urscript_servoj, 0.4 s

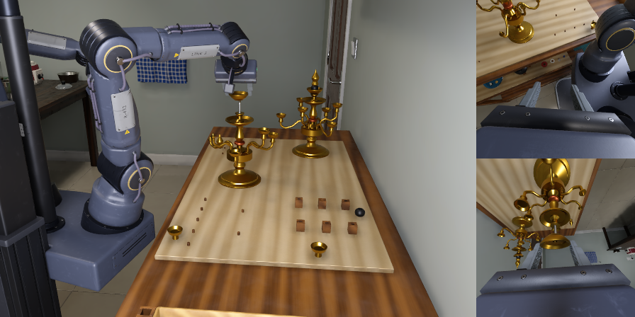R joints 19 -21 -11 101 15 60 123, 367 -396 313, 68 18 -71, -26 97 -1, 56. L joints 0 10 40 111 11 59 111, 289 -37 222, -13 -56 -82, -97 24 0, 60. Torso joints 504. Base. Camera -794 -830 581, 87 33 -36, 35 -94 0
servoj([0.3317, -0.3633, -0.1913, 1.7604, 0.2562, 1.0458, 2.1552]) # right
rq_move(125) # right
servoj([-0.0066, 0.1686, 0.6928, 1.9324, 0.1975, 1.0334, 1.9459]) # left
rq_move(115) # left
set_torso([0.504])
set_base([0.000, 0.000, 0.0000])

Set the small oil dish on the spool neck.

servoj([0.3304, -0.3352, -0.1674, 1.7489, 0.2539, 1.0237, 2.1774]) # right
rq_move(148) # right
set_base([0.000, 0.000, 0.0005])
